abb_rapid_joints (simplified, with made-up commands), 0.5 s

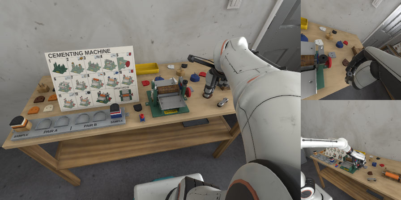R joints 27 -19 124 -24 46 9, 469 -218 131, 1 2 -100, 75 -66 -1, 14, tips 20 46 176, 34 80 177, 9 83 178, -14 61 79, -31 60 72. Torso joints 320. Base. Head -10 46. Camera 20 142 588, 69 -12 -72, -17 -99 0
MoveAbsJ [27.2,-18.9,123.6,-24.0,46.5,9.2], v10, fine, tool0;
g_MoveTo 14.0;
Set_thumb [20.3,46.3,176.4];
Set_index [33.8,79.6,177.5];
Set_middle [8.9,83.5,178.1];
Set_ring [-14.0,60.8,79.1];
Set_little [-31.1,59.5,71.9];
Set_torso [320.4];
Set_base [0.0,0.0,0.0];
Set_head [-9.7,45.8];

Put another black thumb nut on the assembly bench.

MoveAbsJ [22.7,-13.8,132.0,-47.3,42.5,50.1], v200, fine, tool0;
g_MoveTo 0.0;
Set_thumb [24.9,75.6,166.2];
Set_index [30.4,66.6,172.7];
Set_middle [7.8,66.0,169.5];
Set_ring [-14.4,60.5,79.5];
Set_little [-30.5,59.5,71.9];
Set_base [-0.2,0.2,0.0];
Set_head [-9.6,45.8];
